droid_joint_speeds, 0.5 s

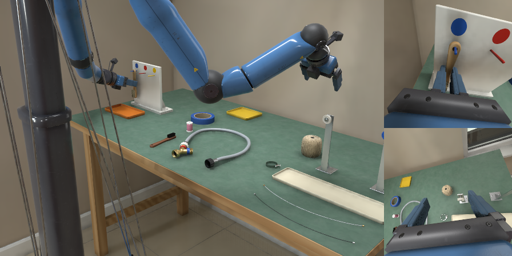R joints 40 27 96 37 -93 149, 602 -481 337, 68 21 -70, 12 -98 -18, 94. L joints 50 24 46 81 -46 81, 591 577 127, 94 2 -34, 2 -100 0, 15. Torso joints 799. Base. Camera -590 -1169 666, 63 69 -35, 74 -67 0

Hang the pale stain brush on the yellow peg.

[0.00, 0.00, 0.00, 0.00, 0.00, 0.00, 0.00, 0.02, -0.07, 0.15, -0.13, -0.03, 0.15, 1.00, 0.000, 0.000, 0.000, 0.000]
